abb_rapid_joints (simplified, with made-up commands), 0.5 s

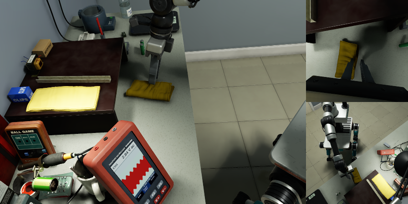R joints -14 74 11 41 -1 57 -10, 700 267 786, 9 21 -97, 46 -88 -15, 25. Torso joints 164. Camera 230 701 1373, 50 -44 -74, -73 -67 -9
MoveAbsJ [-13.7,73.8,11.4,41.0,-0.6,57.1,-10.3], v10, fine, tool0;
g_MoveTo 25.5;
Set_torso [164.4];

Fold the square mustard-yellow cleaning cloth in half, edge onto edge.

MoveAbsJ [-13.9,69.5,10.9,41.2,-0.9,61.2,-9.4], v80, fine, tool0;
g_MoveTo 70.8;
